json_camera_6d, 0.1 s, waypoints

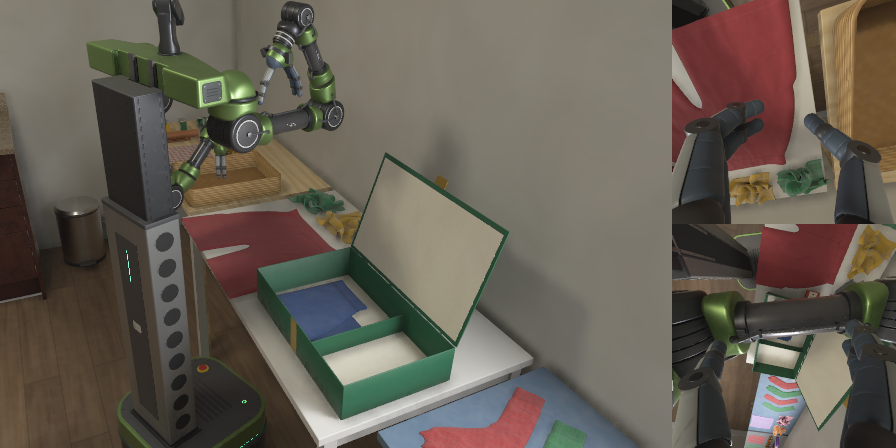R -169 -386 1764, -5 88 47, 67 -32 67, 126, tips 0 -75 146, 12 74 147, -12 74 147. L -470 -214 2419, -5 88 47, -14 -47 87, 44, tips 0 31 146, 12 -30 146, -12 -30 146. Base. Camera 1185, 5 -88 -47
{"right": {"position": [-0.169, -0.386, 1.764], "rotation": [-0.740, -0.345, 0.578, 0.672, -0.318, 0.669], "gripper": 0.126, "thumb": [0.000, -0.075, 0.146], "index": [0.012, 0.074, 0.147], "middle": [-0.012, 0.074, 0.147]}, "left": {"position": [-0.470, -0.214, 2.419], "rotation": [-0.990, 0.025, -0.141, -0.136, -0.474, 0.870], "gripper": 0.044, "thumb": [0.000, 0.031, 0.146], "index": [0.012, -0.030, 0.146], "middle": [-0.012, -0.030, 0.146]}, "base": [0.000, 0.000, 0.000]}

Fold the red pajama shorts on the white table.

{"right": {"position": [-0.169, -0.385, 1.763], "rotation": [-0.739, -0.346, 0.578, 0.672, -0.320, 0.668], "gripper": 0.126, "thumb": [0.000, -0.075, 0.146], "index": [0.012, 0.074, 0.147], "middle": [-0.012, 0.074, 0.147]}, "left": {"position": [-0.470, -0.214, 2.418], "rotation": [-0.990, 0.024, -0.142, -0.136, -0.476, 0.869], "gripper": 0.044, "thumb": [0.000, 0.031, 0.146], "index": [0.012, -0.029, 0.147], "middle": [-0.012, -0.029, 0.147]}, "base": [-0.022, 0.040, 0.163]}
